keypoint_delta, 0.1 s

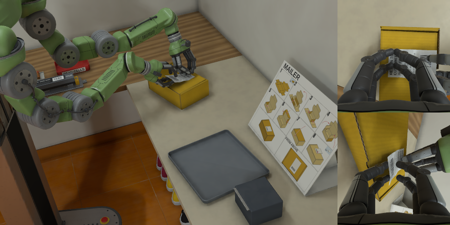R -92 1020 1660, 63 62 47, 50 -79 36, 13, tips 18 -16 146, 18 13 146, -18 13 146, -18 -15 147. L -16 1030 1705, 29 89 -36, -78 0 -62, 0, tips 19 6 146, 18 -7 146, -18 -7 145, -18 6 145. Base. Camera 1134, -6 59 81, 99 10 0

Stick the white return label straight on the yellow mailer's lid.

R499500499497504499502497502t500498500i500502501m500500500r500496499 L500505500499500500499500500t500497499i500504499m500502499r500496499 B500500500
